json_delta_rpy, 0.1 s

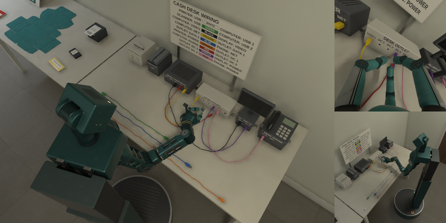R 560 -294 90, 85 -39 -35, -40 -92 3, 18, tips 0 -17 152, 14 8 152, -15 9 152. Base. Camera -212 -349 1292, 50 17 -85, 28 -96 -3

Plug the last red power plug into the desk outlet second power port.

{"arm": {"position": {"x": -1.5, "y": -0.2, "z": 0.1}, "rotation": {"roll": 2.8, "pitch": -2.5, "yaw": -2.1}}}
